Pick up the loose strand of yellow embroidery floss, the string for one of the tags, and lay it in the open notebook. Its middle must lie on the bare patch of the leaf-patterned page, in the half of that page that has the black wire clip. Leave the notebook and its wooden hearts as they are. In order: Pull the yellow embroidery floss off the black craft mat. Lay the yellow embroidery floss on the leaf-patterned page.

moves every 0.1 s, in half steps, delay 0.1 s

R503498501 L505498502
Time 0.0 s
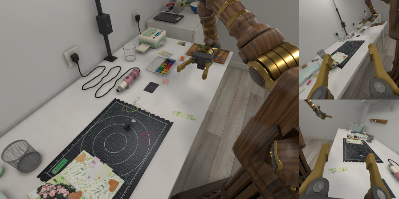C546 R540604387440507420421510560100e554533409 L510593233481506598598510518100e576534170

R503496501 L504494500
R503486501e495480493 L503486501e476502510
R504472500e495466493 L502470499e476488510
R504456500e494450492 L502454499e476474510
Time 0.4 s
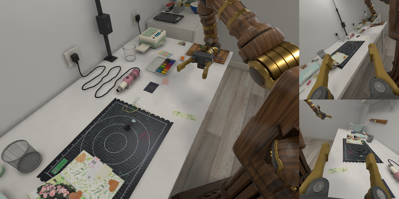C546 R540602387440507420421510560100e554532409 L510592233481506598598510518100e576533170

R504444500e491440489 L504442500e480464508
R503438501e490434487 L504436500e482458510
R503440501e491436489 L504440500e480460508
R503446503e494440492 L504444500e476464510
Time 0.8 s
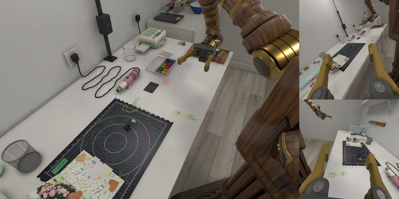C546 R540593387440507420421510560100e554524409 L510582233481506598598510518100e576525170

R505452502e495444493 L503450501e473468509
R504452500e495444493 L503450501e474468511
R504450500e492444492 L504450500e474468511
R503448501e492442492 L504448500e476466510
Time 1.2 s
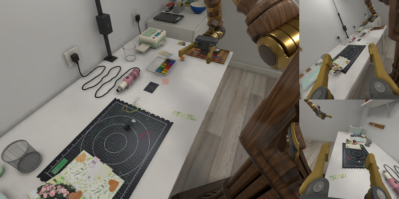C546 R540584387440507420421510560100e554515409 L510573233481507598598510518100e577516170

R503450501e492442492 L504448498e473466509
R503450501e493442494 L504448498e473466509
R504448500e493440494 L504446500e473464509
R505446502e495438493 L504444500e474462511
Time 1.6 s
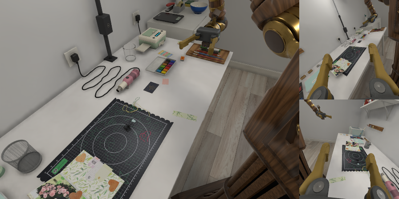C546 R540575387440507420421510560100e554506409 L510564233481506598598510518100e577507170

R505448502e495442493 L503448501e472466512
R503460503e495450498 L503458501e470472510
R503474501e495464498 L503474501e470488510
hold
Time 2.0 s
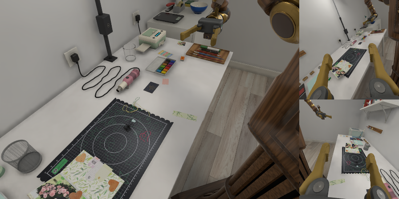C546 R540567387440507420421510560100e554497409 L510556233481506598598510518100e576498170

hold
hold
hold
R504502500499500498500
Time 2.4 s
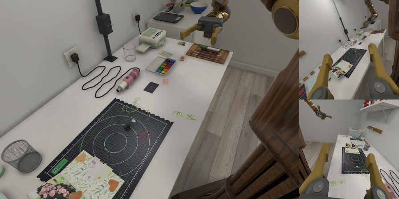C546 R540566387440507420421510560100e554495410 L510556233481506598598510518100e576496169

R502508495500498494500
R502520488499494487500
R500532480500492478500e487492490
R500546474500490470500e487494490
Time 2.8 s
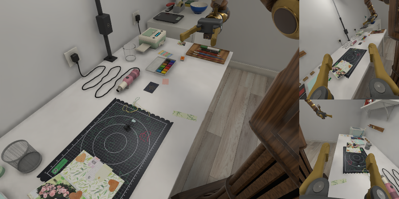C546 R540568386442509419420514559100e553496409 L510556233481506598598510518100e576496169

R500558470504488462500e487494490
R502570464505486455500e482496488
R503578460509484449500e481498486
R504586457510486442500e479502487
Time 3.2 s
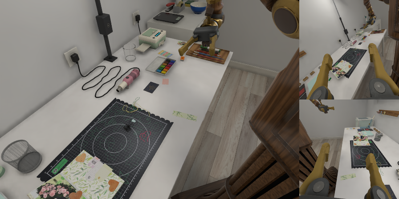C546 R539579380452523415422532553100e552496409 L510555233481506598598510518100e576496169

R505592459515488437500e477500486
R506598463521490435500e475502487
R504600468529494434500e474502485
R503602475534498436500e474504485
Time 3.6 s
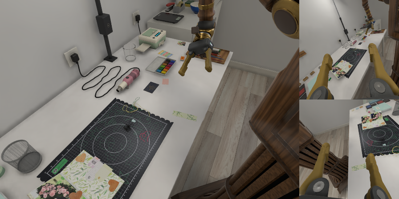C546 R539595373471544415434555551100e550497408 L510555233481506598598510518100e576496169

R497598482541504437500e473504483
R492594492547510441500e471508482
R483588501552518448500e471506482
R473578509556524457500e468508481
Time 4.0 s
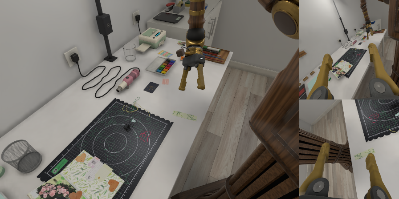C546 R538613369490570429458562567100e547499407 L510556233481506598598510518100e576496169

R463568515558530467500e468510481
R453554522559534475500e465510478
R442542526557540487500e461510475
R432526528557544496500e461508473
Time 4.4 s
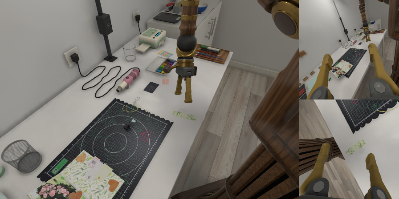C546 R531625371497590457483542589100e545500406 L510556233481507598598510518100e576496169

R427512528552546506500e457508470
R425500527547548513500e456508468
R419488525542548522500e453506465
R420478522537548526500e456506466
